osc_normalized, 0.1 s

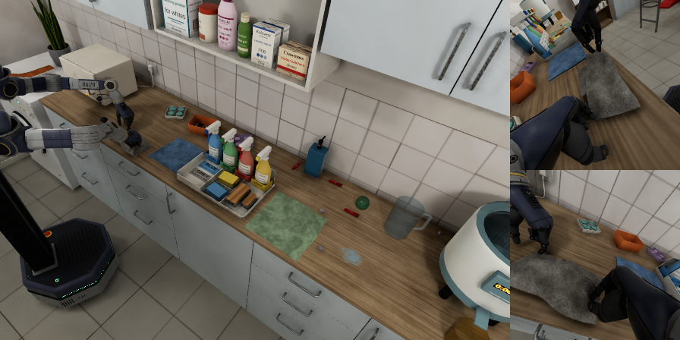R 534 -48 55, -5 23 -97, 97 26 1, 0, tips 14 39 124, 16 54 125, 7 45 63, -10 43 56, -22 42 51. L 545 183 20, -18 5 -98, -39 91 12, 33, tips 15 -14 125, 14 -80 125, 7 -43 74, -10 -40 66, -21 -39 60. Base. Camera 334 -1471 1197, 41 58 -70, 85 -52 7

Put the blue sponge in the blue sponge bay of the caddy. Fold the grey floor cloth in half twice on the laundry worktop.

[0.037, 0.030, -0.011, 0.000, 0.000, 0.000, 1.00, 0.000, 0.000, 0.000, 0.000, 0.000, 0.000, 0.000, 0.000, 0.000, 0.000, 0.000, 0.000, 0.000, 0.000, 0.000, -0.003, 0.038, 0.005, 0.000, 0.000, 0.000, 0.32, 0.000, 0.000, 0.000, 0.000, 0.000, 0.000, 0.000, 0.000, 0.000, 0.000, 0.000, 0.000, 0.000, 0.000, 0.000, 0.000, 0.000, 0.000]
